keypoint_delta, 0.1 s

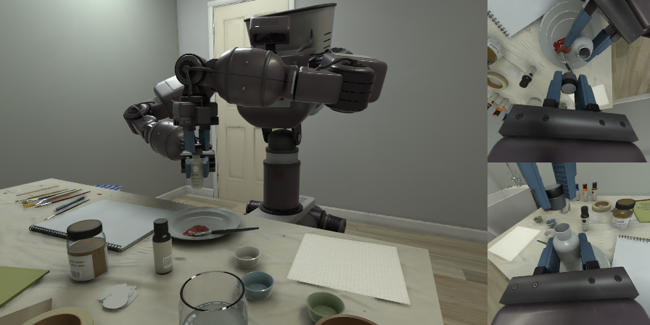R -124 172 735, 9 10 -99, -100 1 -9, 33. L -113 103 692, 0 100 0, 85 0 52, 25. Camera 318, 0 20 98, 100 1 0

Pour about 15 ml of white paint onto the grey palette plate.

R501502500493496500510500501 L508511472481500479517500520
